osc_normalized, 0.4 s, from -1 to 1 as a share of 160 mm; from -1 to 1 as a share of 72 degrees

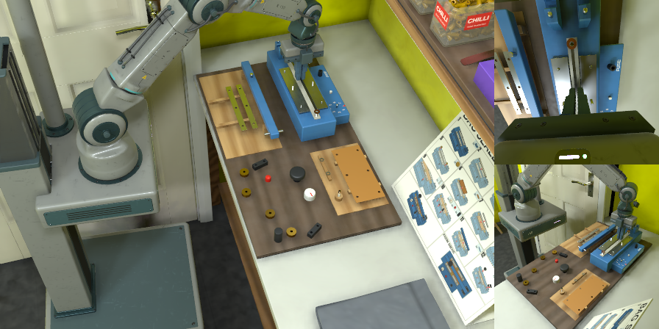R 610 202 107, 0 0 -100, 99 10 0, 4. Camera 217 -1179 1383, 11 64 -76, 98 -17 0

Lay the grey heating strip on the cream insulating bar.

[0.002, 0.001, -0.027, 0.000, 0.000, 0.000, 1.00]
